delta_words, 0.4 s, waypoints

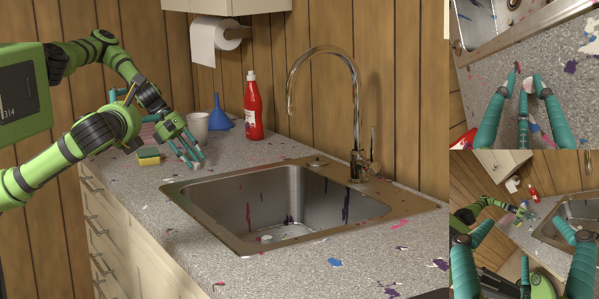R -200 298 1410, 24 7 97, 97 -3 -24, 102. L -120 539 1871, 55 79 -27, -74 30 -60, 35. Camera 1478, -2 27 96, 100 7 0

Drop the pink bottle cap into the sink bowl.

R right 0 L right 5 up 42 near 7 tipaway 0 close 9
